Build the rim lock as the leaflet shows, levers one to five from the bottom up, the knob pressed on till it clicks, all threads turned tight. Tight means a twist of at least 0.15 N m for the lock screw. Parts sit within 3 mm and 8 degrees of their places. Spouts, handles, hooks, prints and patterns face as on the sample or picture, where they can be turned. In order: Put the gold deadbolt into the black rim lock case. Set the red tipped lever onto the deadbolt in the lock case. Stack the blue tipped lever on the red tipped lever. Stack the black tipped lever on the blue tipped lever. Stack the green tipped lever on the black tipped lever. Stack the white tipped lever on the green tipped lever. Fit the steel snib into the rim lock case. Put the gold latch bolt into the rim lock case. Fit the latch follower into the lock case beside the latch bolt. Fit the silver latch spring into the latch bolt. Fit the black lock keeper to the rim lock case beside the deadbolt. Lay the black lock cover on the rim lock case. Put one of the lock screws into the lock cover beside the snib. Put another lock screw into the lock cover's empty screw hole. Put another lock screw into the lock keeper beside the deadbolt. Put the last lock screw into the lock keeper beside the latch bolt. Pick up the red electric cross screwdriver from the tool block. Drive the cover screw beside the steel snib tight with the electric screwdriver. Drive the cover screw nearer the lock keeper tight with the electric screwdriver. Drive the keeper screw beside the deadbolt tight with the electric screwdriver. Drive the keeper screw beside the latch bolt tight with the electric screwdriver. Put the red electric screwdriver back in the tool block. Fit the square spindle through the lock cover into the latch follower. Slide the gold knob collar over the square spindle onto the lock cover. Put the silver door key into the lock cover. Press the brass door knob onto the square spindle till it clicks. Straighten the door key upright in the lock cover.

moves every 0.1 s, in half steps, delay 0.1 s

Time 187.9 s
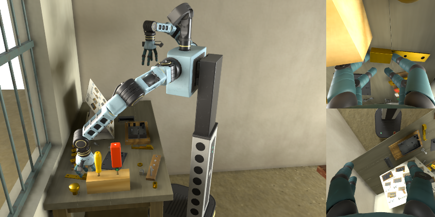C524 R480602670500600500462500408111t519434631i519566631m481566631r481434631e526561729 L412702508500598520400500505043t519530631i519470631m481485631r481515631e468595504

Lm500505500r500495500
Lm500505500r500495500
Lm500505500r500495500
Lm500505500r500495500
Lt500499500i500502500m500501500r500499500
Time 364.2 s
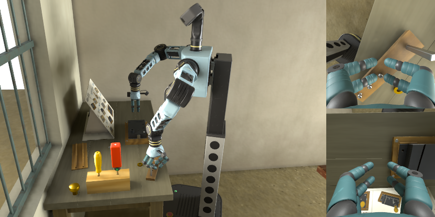C524 R456683659499600501513501401028t519478631i519522631m481522631r481478631e499595713 L494705523504600492415500448011t519514609i519486609m481486609r481514609e518589489

Lt500495500i500505500m500505500r500495500
Lt500495500i500505500m500500499r500500499
Lt500495500i500505500m500499499r500500499
Lt500500499i500501499m500503498r500497498
Li500501498m500504498r500496498
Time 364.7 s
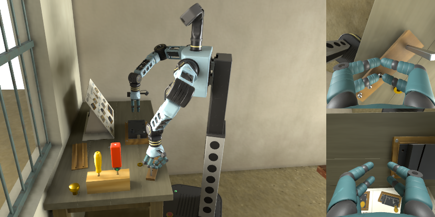C524 R456683659499600501513501401028t519478631i519522631m481522631r481478631e499595713 L494705523504600492415500448000t519506610i519493610m481489609r481511609e518589489

hold
L501496502t500499499i500502498m500503499r500497499
L501492502t500498499i500502498m500503499r500497499
L503480501
L503466501t500499500i500501500m500502499r500498499
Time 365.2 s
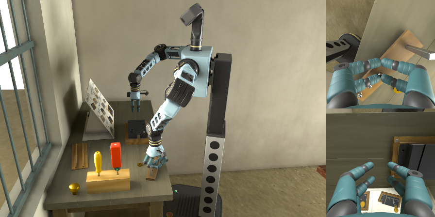C524 R455683659499600501513501401028t519478631i519522631m481522631r481478631e499595713 L494704523504600492415500448000t519507608i519494608m481491608r481509608e519588489

L503462501
L504468502m500502499
L501480502i500501499
L501490502
hold
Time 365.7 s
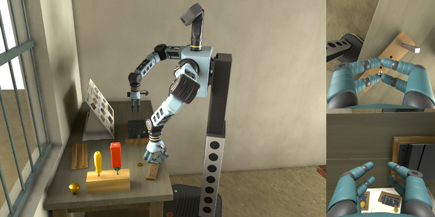C524 R456683659499600501513501401028t519478631i519522631m481522631r481478631e499595713 L494698523504600492415500448000t519507609i519493608m481491608r481509608e522584489

L503498501
hold
hold
hold
L498496508
L493492519
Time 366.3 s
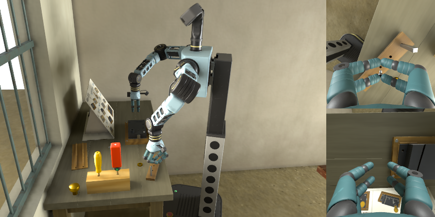C524 R456683659499600501513501401028t519478631i519522631m481522631r481478631e499595713 L494697523504600492415500448000t519507609i519493608m481491608r481509608e522584489

L481484536500502500500
L472476552
L459466572500502500500
L451460589500502500500
L450458602
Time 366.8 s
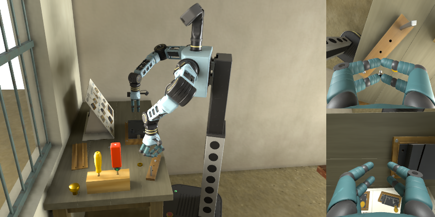C524 R456683659499600501513501401028t519478631i519522631m481522631r481478631e499595713 L486692536505600492414500449000t519507609i519493608m481491608r481509608e516589490

L451460608500504500500
L460468614
L469478621
L479486626500502500500e392558565
L489492629
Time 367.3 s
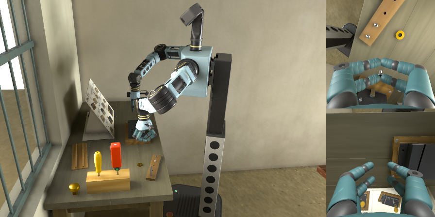C524 R455683659499600501513501401028t519478631i519522631m481522631r481478631e499595713 L477685561505600492413500450000t519507609i519493608m481491608r481509608e495602498

L493494629501504502500
L496496629501504502500
L496496629
L496498629e429540615
L496498629501502502500
